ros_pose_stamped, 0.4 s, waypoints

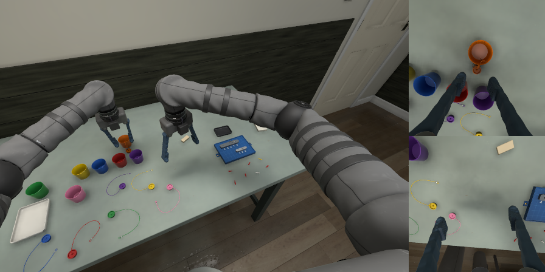R 534 0 137, 0 0 -100, 48 -88 0, 124. L 668 245 85, 8 3 -100, 30 -95 0, 45. Camera 99 -14 648, 68 -12 -72, -17 -98 0
right_pose: {position: {x: 0.5341, y: -0.0004, z: 0.1373}, orientation: {x: -0.969, y: -0.248, z: 0.000, w: 0.000}}
right_gripper: {position: 0.1240}
left_pose: {position: {x: 0.6682, y: 0.2453, z: 0.0854}, orientation: {x: -0.988, y: -0.151, z: -0.040, w: 0.007}}
left_gripper: {position: 0.0451}

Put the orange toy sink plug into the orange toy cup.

left_pose: {position: {x: 0.6756, y: 0.2461, z: 0.0150}, orientation: {x: -0.988, y: -0.147, z: -0.040, w: 0.007}}
left_gripper: {position: 0.0421}
